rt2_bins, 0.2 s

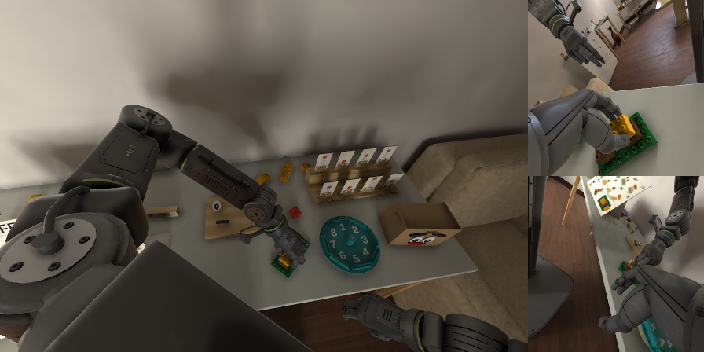R 264 -121 846, -1 0 -100, 7 100 0, 47, tips 13 9 104, 20 68 105, 5 69 105, -9 34 55, -18 32 50. L 318 84 812, 0 0 -100, 7 100 0, 26, tips 12 -19 104, 21 -57 105, 6 -58 105, -9 -36 47, -18 -35 43. Base. Head 31 50. Camera 119 39 1405, 55 33 -77, 52 -86 0

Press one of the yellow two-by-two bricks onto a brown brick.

0 128 128 128 128 128 128 108 128 128 128 128 128 128 128 128 128 128 128 128 128 128 128 128 128 127 128 128 128 219 128 128 128 128 128 128 128 128 128 128 128 128 128 128 128 128 128 128 128 128
